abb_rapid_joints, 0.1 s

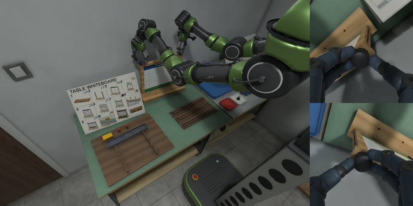R joints -20 58 51 -35 -101 -107, 740 -31 313, -5 8 -100, -46 88 9, 17, tips 0 -17 145, 12 16 146, -12 18 146. L joints 2 52 63 -21 -86 -146, 767 281 313, -7 -6 -100, 76 64 -9, 19, tips 0 18 145, 12 -17 146, -12 -18 147. Torso joints 679. Base. Camera -37 666 874, 58 -36 -73, -52 -86 1
T_ROB_R: MoveAbsJ [-20.3,57.8,50.6,-35.1,-101.0,-106.6], vmax, fine, tool0;
T_ROB_R: g_MoveTo 17.1;
T_ROB_R: Set_thumb [0.0,-16.9,144.8];
T_ROB_R: Set_index [11.5,16.4,145.9];
T_ROB_R: Set_middle [-11.5,18.2,146.4];
T_ROB_L: MoveAbsJ [2.4,51.6,63.1,-20.5,-85.9,-146.4], vmax, fine, tool0;
T_ROB_L: g_MoveTo 18.7;
T_ROB_L: Set_thumb [0.0,18.4,145.2];
T_ROB_L: Set_index [11.5,-16.9,146.3];
T_ROB_L: Set_middle [-11.5,-17.9,146.8];
Set_torso [678.5];
Set_base [0.0,0.0,0.0];

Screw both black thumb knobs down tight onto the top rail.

T_ROB_R: MoveAbsJ [-20.4,61.5,43.1,-36.5,-107.3,-91.1], vmax, fine, tool0;
T_ROB_R: g_MoveTo 3.6;
T_ROB_R: Set_thumb [0.0,-15.9,144.3];
T_ROB_R: Set_index [11.5,15.9,145.4];
T_ROB_R: Set_middle [-11.5,17.7,146.0];
T_ROB_L: MoveAbsJ [3.4,50.2,65.8,-11.6,-82.7,-162.0], vmax, fine, tool0;
T_ROB_L: g_MoveTo 5.0;
T_ROB_L: Set_thumb [0.0,17.9,144.7];
T_ROB_L: Set_index [11.5,-16.4,145.8];
T_ROB_L: Set_middle [-11.5,-17.4,146.3];
Set_base [0.0,-0.1,0.0];
